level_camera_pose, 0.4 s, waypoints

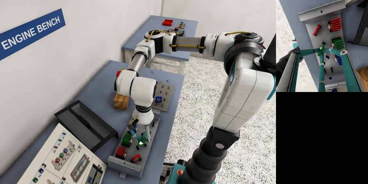R 29 669 442, 0 100 -1, -43 1 90, 2, tips 0 -11 198, 5 3 198, -6 2 198. Base. Camera 741, 1 66 75, 100 -2 0
R507667361500600499457501590002t500500500i500500500m500500500 B500500500

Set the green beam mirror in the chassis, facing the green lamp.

R507669361499600500455499589000t500513496i495489496m506489496
